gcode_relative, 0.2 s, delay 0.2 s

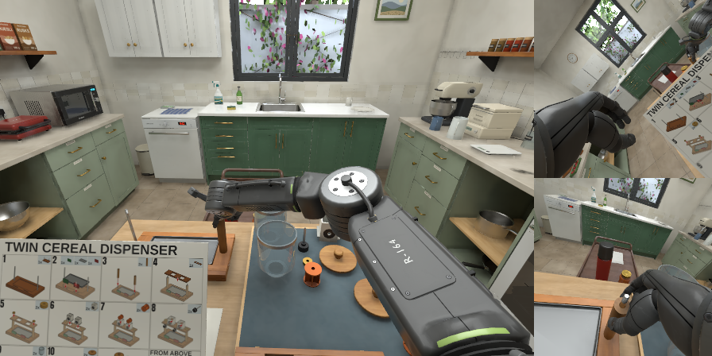R 727 -195 145, 32 26 -91, 61 -79 -1, 21, tips 13 16 104, 13 62 106, 5 36 62, -8 34 54, -18 32 49. L 572 331 382, 36 -11 -93, -79 50 -36, 16, tips 13 -25 105, 20 -53 105, 5 -54 106, -8 -34 55, -18 -33 50. Base. Head -28 27. Camera 136 -41 599, 78 -41 -46, -47 -88 0

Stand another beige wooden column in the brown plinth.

T1 G91 G1 X-6.3 Y-5.4 Z17.3
T2 G91 G1 X0.0 Y0.0 Z0.0 A0.0 B0.0 C0.0 S16.7
